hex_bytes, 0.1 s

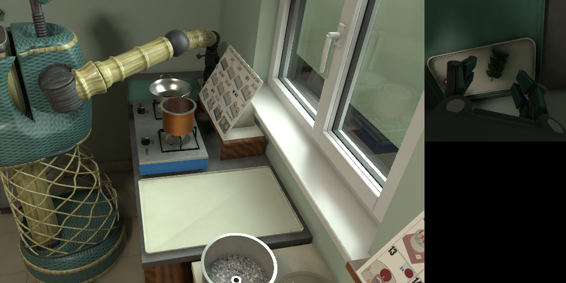R 37 938 2022, -1 100 1, 25 -1 97, 80. Base. Camera 1006, 3 57 82, 100 -5 0

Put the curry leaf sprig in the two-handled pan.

800800800800800800776800800800
